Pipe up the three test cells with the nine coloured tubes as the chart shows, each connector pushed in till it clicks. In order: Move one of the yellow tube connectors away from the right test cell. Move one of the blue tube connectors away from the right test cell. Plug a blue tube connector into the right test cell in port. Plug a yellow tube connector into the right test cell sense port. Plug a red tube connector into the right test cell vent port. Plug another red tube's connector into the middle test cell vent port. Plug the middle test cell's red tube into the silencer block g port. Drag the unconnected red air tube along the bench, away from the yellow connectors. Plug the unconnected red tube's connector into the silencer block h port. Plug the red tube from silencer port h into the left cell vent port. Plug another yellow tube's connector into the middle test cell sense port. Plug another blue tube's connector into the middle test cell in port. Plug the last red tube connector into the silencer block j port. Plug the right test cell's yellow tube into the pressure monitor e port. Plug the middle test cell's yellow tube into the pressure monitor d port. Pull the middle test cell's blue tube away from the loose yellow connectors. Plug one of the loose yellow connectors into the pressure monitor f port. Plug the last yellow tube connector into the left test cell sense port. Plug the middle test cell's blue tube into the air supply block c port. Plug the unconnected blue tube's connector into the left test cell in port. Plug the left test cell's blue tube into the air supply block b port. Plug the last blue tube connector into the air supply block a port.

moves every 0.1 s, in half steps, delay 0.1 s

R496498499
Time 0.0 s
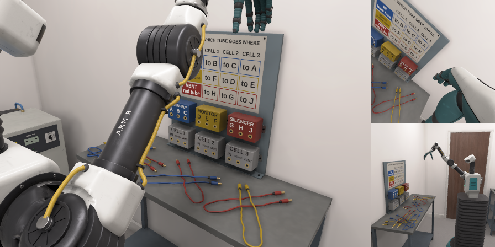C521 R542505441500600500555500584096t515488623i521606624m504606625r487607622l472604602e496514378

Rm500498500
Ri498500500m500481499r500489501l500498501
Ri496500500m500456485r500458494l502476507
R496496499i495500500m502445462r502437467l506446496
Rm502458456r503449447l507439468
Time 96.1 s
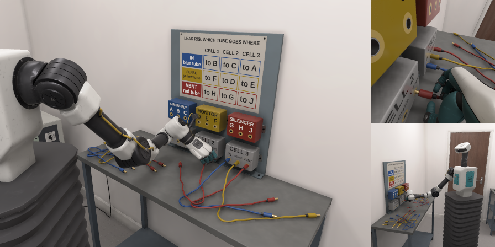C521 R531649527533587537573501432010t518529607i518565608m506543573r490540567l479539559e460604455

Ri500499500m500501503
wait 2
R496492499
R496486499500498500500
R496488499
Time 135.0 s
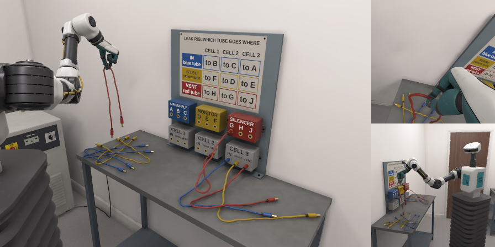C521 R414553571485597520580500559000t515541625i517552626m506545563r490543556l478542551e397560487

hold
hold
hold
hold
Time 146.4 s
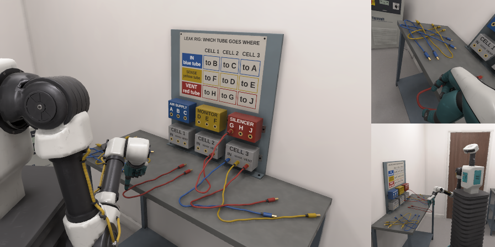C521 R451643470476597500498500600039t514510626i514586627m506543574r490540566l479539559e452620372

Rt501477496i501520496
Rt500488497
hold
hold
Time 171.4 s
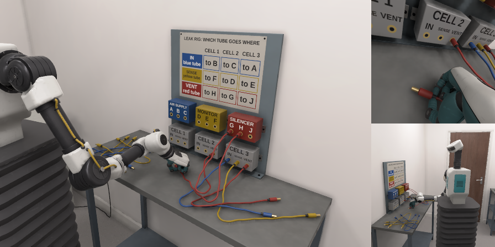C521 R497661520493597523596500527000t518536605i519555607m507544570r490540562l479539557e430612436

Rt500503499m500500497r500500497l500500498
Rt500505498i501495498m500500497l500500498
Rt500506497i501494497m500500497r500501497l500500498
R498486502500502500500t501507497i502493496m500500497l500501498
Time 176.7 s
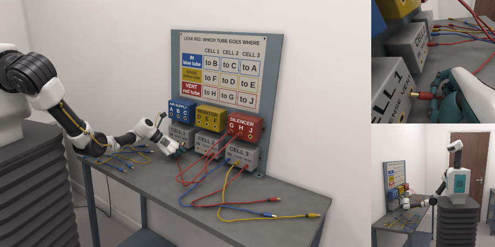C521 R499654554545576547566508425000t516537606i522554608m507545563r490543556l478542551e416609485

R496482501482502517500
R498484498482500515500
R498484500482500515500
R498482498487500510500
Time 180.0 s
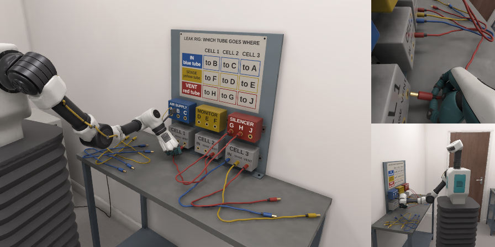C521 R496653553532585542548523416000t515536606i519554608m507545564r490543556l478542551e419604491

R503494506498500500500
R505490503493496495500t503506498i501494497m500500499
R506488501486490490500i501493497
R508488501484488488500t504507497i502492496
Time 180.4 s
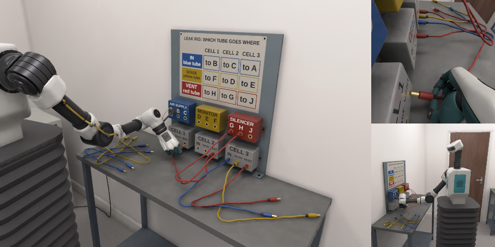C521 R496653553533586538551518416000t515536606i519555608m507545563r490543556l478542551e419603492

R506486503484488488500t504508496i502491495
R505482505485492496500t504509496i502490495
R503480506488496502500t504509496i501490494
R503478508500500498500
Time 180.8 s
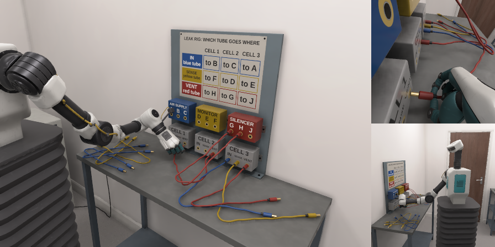C521 R497652551534589531556507418000t515538605i523555608m507545563r490543556l478542551e419602494

R501480510511500490500
R499484506514500488500
R498484502514500488500
R498488502511500492500
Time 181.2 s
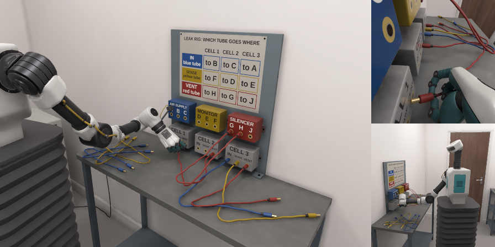C521 R498649553540584538557510418000t514539604i525553608m507545563r490543556l478542551e418605491

R498492500
Rt504506498i495493496
Rt504507497i495492495
Rt504506498
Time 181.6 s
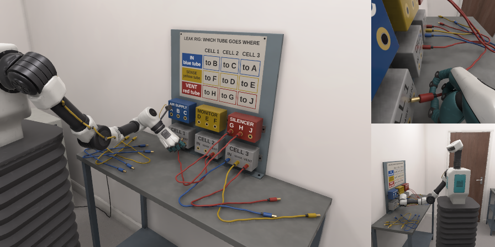C521 R498648553541582540557511419000t514539605i520555608m507545563r490543556l478542551e417605490

Rt504504499i501493496
Rt504503500i501495497
hold
Rm500500501
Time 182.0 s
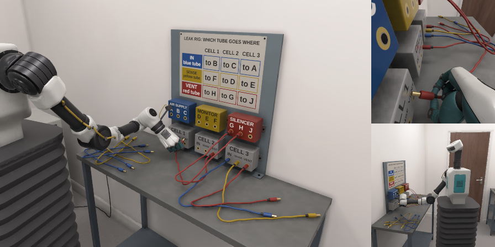C521 R498648553541582540557511419000t515537605i519555608m507545563r490543556l478542551e417605490

R495504497502500498500
R491514493503500495500
R489522491505502493500
R491522493507502493500
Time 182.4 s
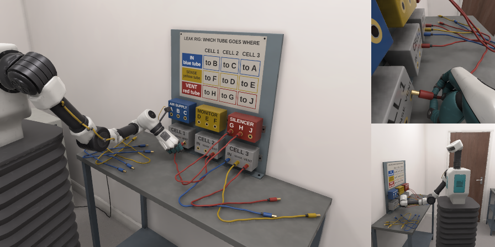C521 R497651553543580541557512419000t515537606i519554608m507545563r490543556l478542551e416607488

R494518497507502495500
R496508499504500497500
hold
hold
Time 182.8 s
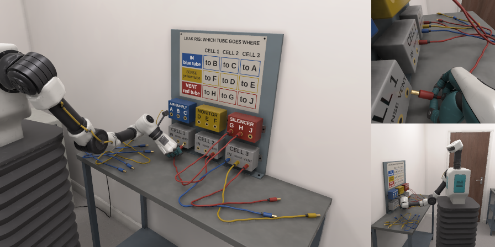C521 R497654552545578544557513419000t515537606i519554608m507545563r490543556l478542551e415608487

hold
hold
R500494498
hold
R500494498
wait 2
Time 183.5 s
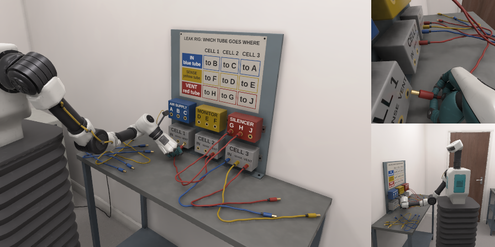C521 R497653552545578544557513419000t515537606i519554608m507545563r490543556l478542551e415608487

R496508501
R496518503
hold
hold
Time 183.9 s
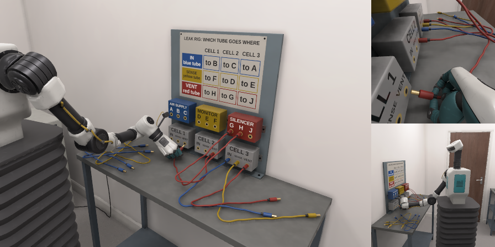C521 R497656553545578543557512419000t515537606i519554608m507545563r490543556l478542551e415607488

R496496499
hold
hold
hold
R503496506
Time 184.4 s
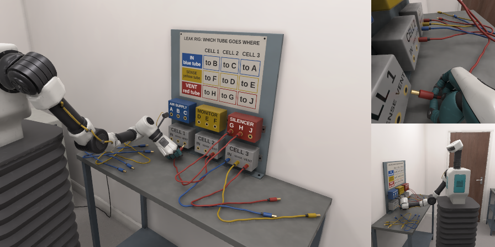C521 R497656552545578544557512419000t515537606i519554608m507545563r490543556l478542551e415608487

R508494511
R510492511i501494497
R505492507
R501486506495498507500
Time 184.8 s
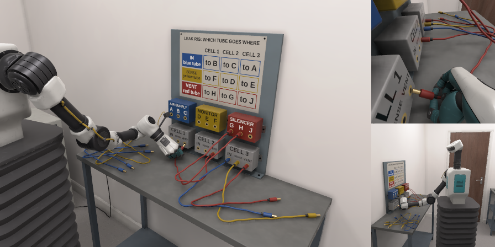C521 R499656554545578543557512419000t515537606i519554608m507545563r490543556l478542551e417606490

R498482502490496514500
R496476499481496521500
R495474497478498519500t503506498
R496474499489500510500t503507497i502493496m500500499
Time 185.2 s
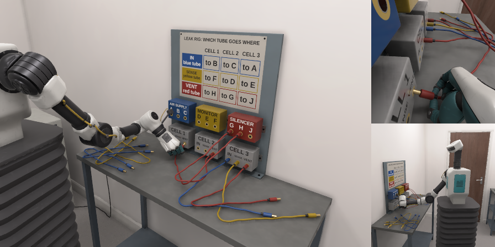C521 R498653554534587535557510419000t516538606i519553608m507545563r490543556l478542551e419602493

R498476498503500495500t503507497i502493496
R500474500514500488500t503507496i502491495
R500474500516500488500t503508496i501490494
R500480502513500490500
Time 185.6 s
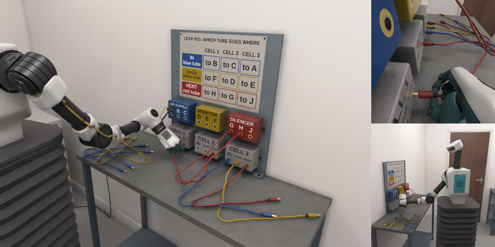C521 R498650553538584540558512419000t516540605i519552608m507545562r490543556l478542551e418605490

Rt503508496i502491494
Rt503508496i502491494
R501488504
hold
R503486506
R506484511
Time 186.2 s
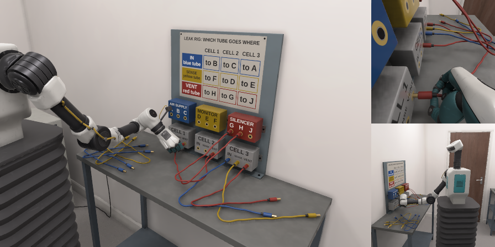C521 R498649553539582541558513420000t516541605i519552608m507545562r490543556l478542551e417606489

R508482517
R509482519
R509484519
R509482521
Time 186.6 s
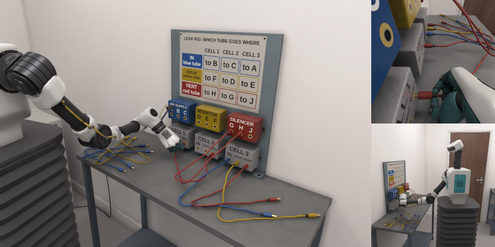C521 R498649554539583541558512419000t515542605i519552608m507545562r490543556l478542551e418604491

R511480523
R511482525
R511482525
R511482523
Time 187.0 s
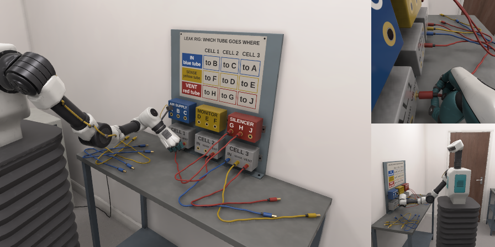C521 R498649555539583541557513419000t515542605i519553609m507545562r490543556l478542551e418603492

R513482520
hold
hold
hold
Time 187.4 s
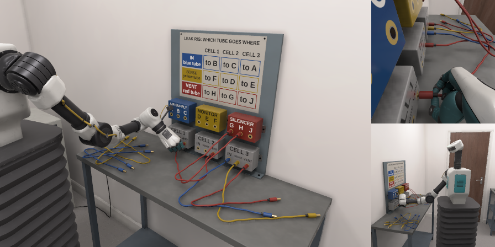C521 R499649556539582541558513419000t515542605i519553609m507545562r490543556l478542551e419603492

hold
hold
R503490508i502489493
R500496500t504502498i502494495m500500502r500499502l500499501
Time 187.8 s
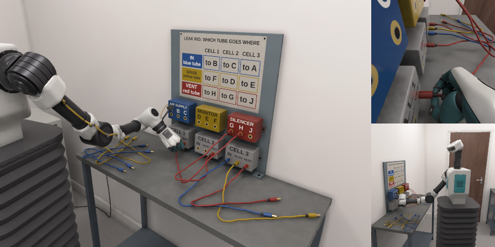C521 R499649556539582541558513419000t515542605i519553609m507545562r490543556l478542551e419603492

R500496500t503493500i500504498m500498507r500499503l500499503
Rt502488501i498511499m499500508r500498508l501497506
R498492502t502487502i498513500m499499511r500499506l501498507
Rt502489502i498510500r500499504
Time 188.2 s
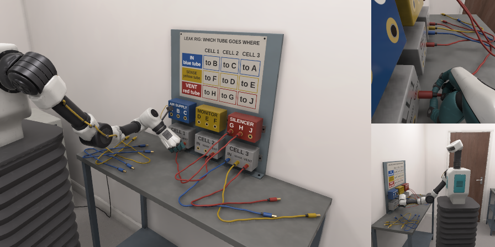C521 R499649556540582542558513420006t517532606i518562608m506544569r490541563l479539557e419604492

Rt500496501i498504500m500501509r500500504
Rt500500499i499500500m500502507r500500505
Rm500502507r500500505l500500501
Rm500502505
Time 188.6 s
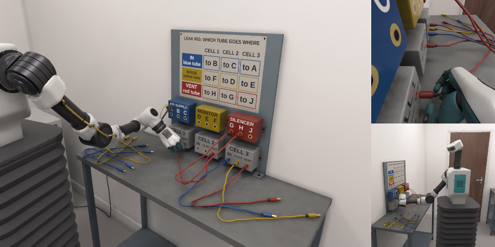C521 R499649556540582542558513420011t518528607i517566608m506543575r490540567l479539559e419604492

Rr500500501
R497490492500498500500r500500498
R492468487500494500500m499502503
R485460482500484498500r500500498
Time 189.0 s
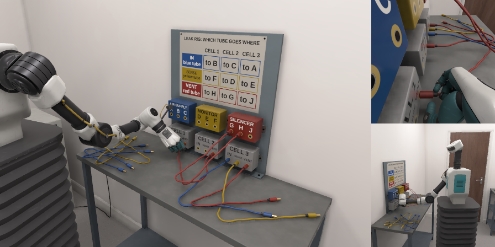C521 R499647556539582542559513420011t518529606i517566608m507544578r490540568l478539560e418605490

R479466481499472496500m500500499r500500498
R473478480497464496500m500500498r500500499
R471486480497462496500
R471492480499462496500m500500498
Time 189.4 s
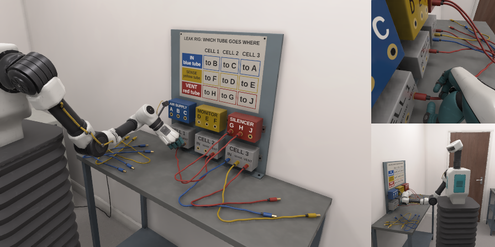C521 R495642552532582548574511433011t518529606i517566608m506544577r490540566l478539560e414612479

R473496482499462496500m500500498
R473498483499462496500m500499498
R474502485499462496500
R476504485499462496500
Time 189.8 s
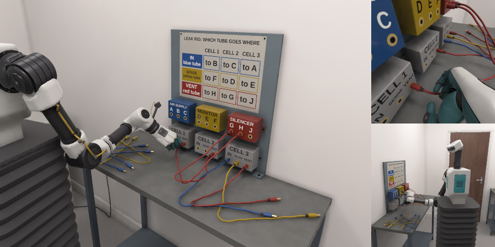C521 R489642549520581555589508455011t518529606i517565608m506544575r490540566l478539560e412617467

R478506485497460496500
R480506487497460496500
R480506487500462498500
R478506487500462498500
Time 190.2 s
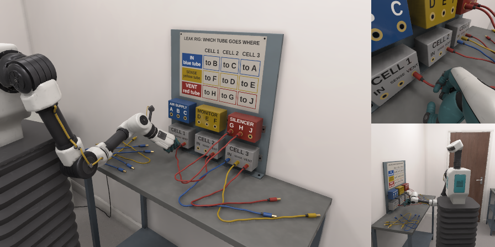C521 R484643546506582557598505482011t518529606i517565608m506543575r490540566l478539560e413618456

R478506487497462496500
R476504487497462496500
R476504487500462498500
R476506485500462498500
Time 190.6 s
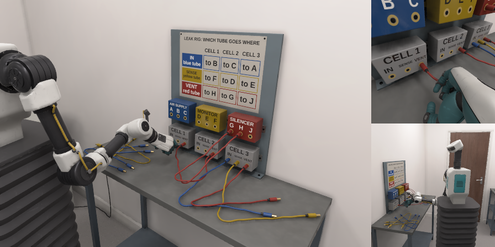C521 R479645544493583556600503509011t518529606i517565608m506543575r490540566l478539560e416618446

R476506485499462496500
R476504487499462496500
R476504489498464498500
R478506489498468498500
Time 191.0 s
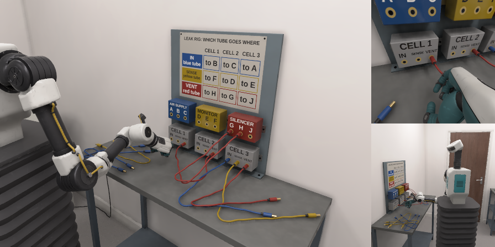C521 R474647541480583552594501535011t518529606i517565608m506543575r490540566l478539560e420616437

R483504492500474498500
R487502494500482498500
hold
hold
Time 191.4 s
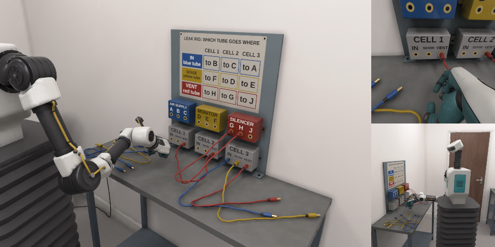C521 R471648539473584547587500550011t518529606i517565608m506543575r490540566l478539560e423615433

hold
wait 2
R498500502
hold
hold
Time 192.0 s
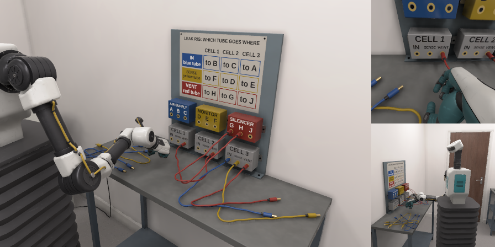C521 R471648539473584547587500550011t518529606i517565608m506543575r490540566l478539560e423615433

hold
B501503502
B505513506
B510526512
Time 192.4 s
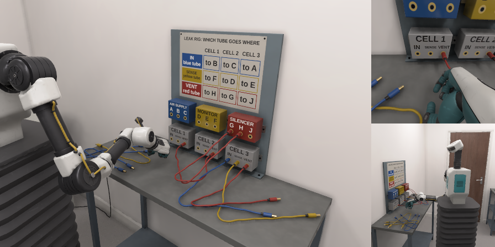C521 R469648540472584547586500550011t518529606i517565608m506543575r490540566l478539560e421615436

R491496509 B515538518
B518548523
B520554525
B521557527
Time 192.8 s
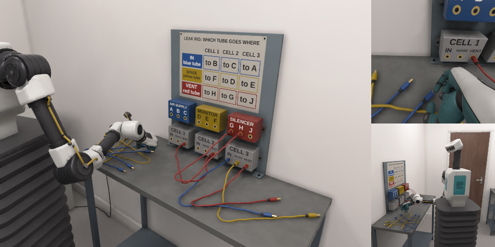C521 R448648563470584545583500556011t518529606i517565608m506543575r490540566l478539560e407615455

R502498498500498500500 B520554526
B518548523
R505498495 B515540519
B510528514
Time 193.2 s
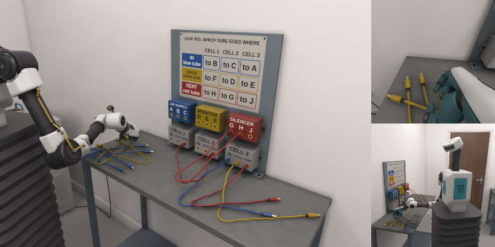C521 R424648586466584542578500562011t518529606i517565608m506543575r490540566l478539560e392614474

R503498494 B505515508
hold
hold
hold
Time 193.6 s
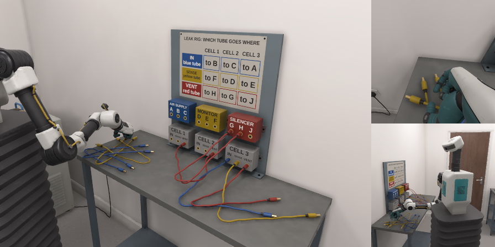C521 R420648588466584542578500563011t518529606i517565608m506543575r490540566l478539560e389614477

hold
hold
hold
hold
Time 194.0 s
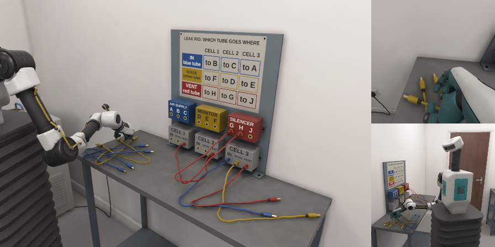C521 R419648589466584542578500563011t518529606i517565608m506543575r490540566l478539560e389615477

hold
R496500503
R482514513495502497500
R467528525493504495500
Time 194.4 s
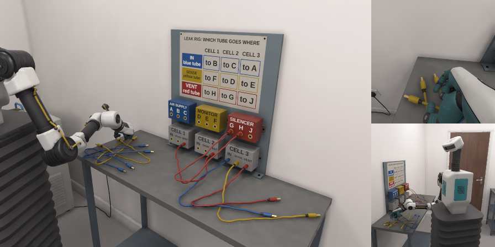C521 R419650589466585541578500563011t518529606i517565608m506543575r490540566l478539560e386616479

R463538527493504493500
R471542522493504493500
R483540510
R496532501
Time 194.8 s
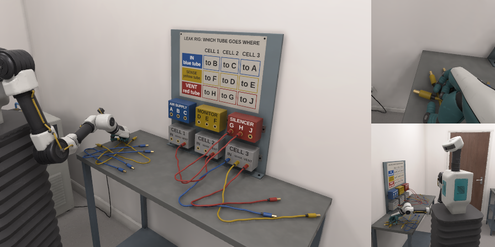C521 R413658594471588538579500561011t518529606i517565608m506543575r490540566l478539560e375619486

R500518498
hold
R498508498
hold
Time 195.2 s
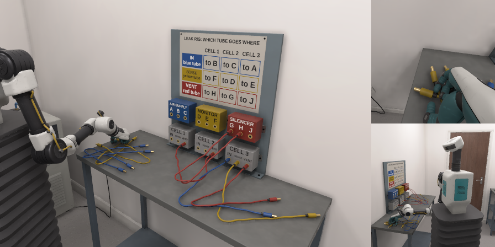C521 R413659594471587539579499561010t518529606i518565607m506543575r490540566l478539560e375619486

hold
hold
Rt500502501i500498501
Rt500504501i501496501
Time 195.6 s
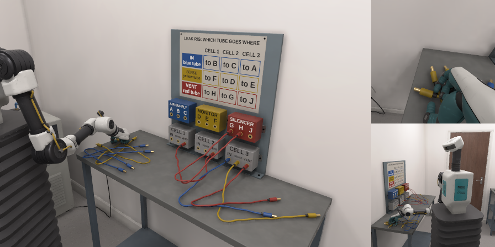C521 R413659594472587539580498561010t518529606i518565607m506543575r490540566l478539560e375619486

Rt500504500
Rt500504500i501495500
Ri500495500
Ri500495500
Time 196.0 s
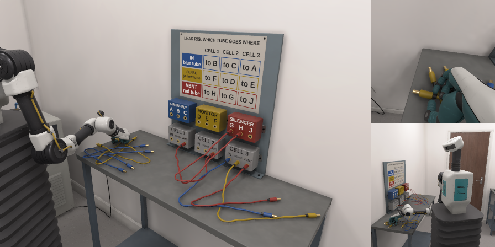C521 R414659594472587539580498561003t518533607i519561608m506543575r490540566l478539560e375619486

Rt500498499i500499499
Rt500501498i500496498m500500499r500500499l501500499
Rt500503498i500495498m500500497r500500497l501501498
Rl501500497
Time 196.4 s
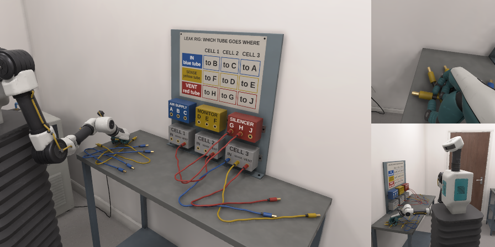C521 R414660594472587539580499561002t518534605i518559607m506543573r490540565l479539559e375619486

Rt500503499i501495498m500500497r500500497
Rt500504498i501494497m500500497r500500497l500500498
Rt500505498i501493497m500500497r500500497l500500498
Rm500500497l500500498
